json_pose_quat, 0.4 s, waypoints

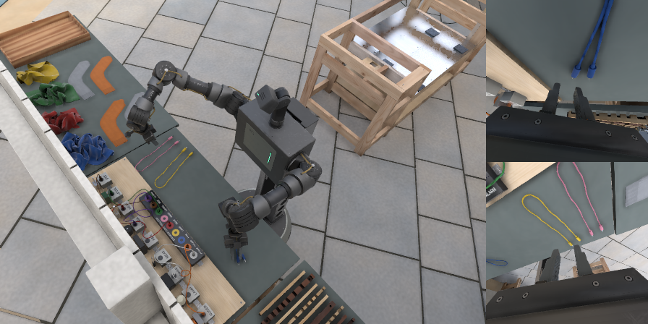R 464 -428 243, -33 6 -94, -17 -98 0, 27. L 460 279 58, 28 52 -81, -88 48 0, 27. Base. Camera 923 640 1745, -41 -38 -83, -77 63 9
{"right": {"position": [0.464, -0.428, 0.243], "rotation": [0.015, -0.982, 0.086, 0.170], "gripper": 0.027}, "left": {"position": [0.460, 0.279, 0.058], "rotation": [0.267, -0.485, 0.817, 0.158], "gripper": 0.027}, "base": [0.000, 0.000, 0.000]}

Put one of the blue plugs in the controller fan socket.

{"left": {"position": [0.450, 0.280, 0.046], "rotation": [0.268, -0.482, 0.819, 0.157]}}
